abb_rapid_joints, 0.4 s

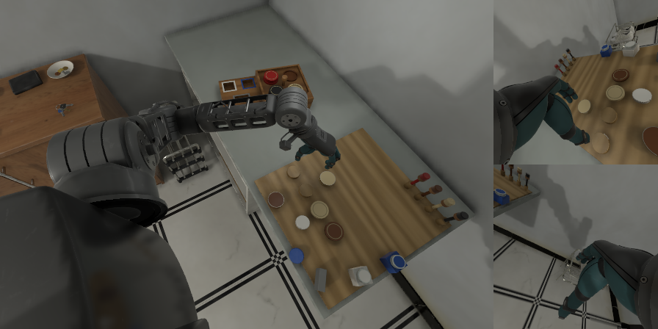R joints -54 54 47 131 58 -57 14, 367 -465 928, 0 0 -100, 100 0 0, 96, tips 15 -12 123, 21 106 124, 4 106 125, -13 107 122. L joints 0 46 -4 122 52 -72 -5, 466 284 905, 0 0 -100, -86 51 0, 75, tips 15 -2 124, 23 -92 125, 6 -92 125, -10 -40 66. Torso joints 358. Base. Head 72 64. Camera 179 59 1501, 14 42 -90, 95 -31 0
T_ROB_R: MoveAbsJ [-54.5,54.4,46.7,130.6,58.1,-57.2,14.2], vmax, fine, tool0;
T_ROB_R: g_MoveTo 96.0;
T_ROB_R: Set_thumb [15.0,-12.1,123.1];
T_ROB_R: Set_index [21.1,105.7,124.2];
T_ROB_R: Set_middle [4.0,106.4,125.3];
T_ROB_R: Set_ring [-12.5,106.7,121.6];
T_ROB_L: MoveAbsJ [-0.1,45.8,-3.7,122.0,52.2,-72.3,-4.5], vmax, fine, tool0;
T_ROB_L: g_MoveTo 75.0;
T_ROB_L: Set_thumb [14.8,-1.9,124.4];
T_ROB_L: Set_index [23.4,-91.9,125.3];
T_ROB_L: Set_middle [6.4,-91.9,125.2];
T_ROB_L: Set_ring [-9.8,-39.9,65.6];
Set_torso [358.5];
Set_base [0.0,0.0,0.0];
Set_head [71.9,64.0];

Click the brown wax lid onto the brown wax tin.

T_ROB_R: MoveAbsJ [-54.5,54.3,46.7,130.5,58.1,-57.2,14.1], vmax, fine, tool0;
T_ROB_R: Set_thumb [14.9,-12.0,123.1];
T_ROB_R: Set_index [21.1,105.6,124.3];
T_ROB_R: Set_middle [3.9,106.3,125.3];
T_ROB_R: Set_ring [-12.6,106.7,121.6];
T_ROB_L: MoveAbsJ [9.2,34.6,-19.2,124.6,33.0,-79.5,10.8], vmax, fine, tool0;
T_ROB_L: g_MoveTo 75.5;
T_ROB_L: Set_thumb [14.9,-1.6,124.4];
T_ROB_L: Set_index [23.4,-92.1,125.3];
T_ROB_L: Set_middle [6.4,-92.1,125.2];
T_ROB_L: Set_ring [-9.8,-40.0,65.5];
Set_base [0.2,0.0,0.0];
Set_head [71.8,64.0];
